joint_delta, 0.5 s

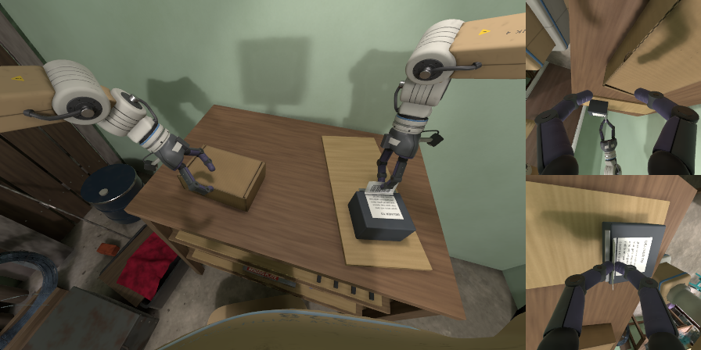R joints 118 38 -135 86 -75 37 -39, 363 -374 121, -29 6 -96, -94 19 30, 0, tips 0 -8 147, 0 7 148. L joints 104 23 -116 83 -39 35 -15, 436 72 132, -12 -57 -81, 99 -2 -13, 59, tips 0 38 138, 0 -38 138. Torso joints 528. Base. Head -9 50. Camera 96 -12 542, 63 -9 -77, -15 -99 0

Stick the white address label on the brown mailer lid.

R519510507521492495509501t500511494i500482490 L500500500500500500500501t500499500i500500500 B500500500 E501500
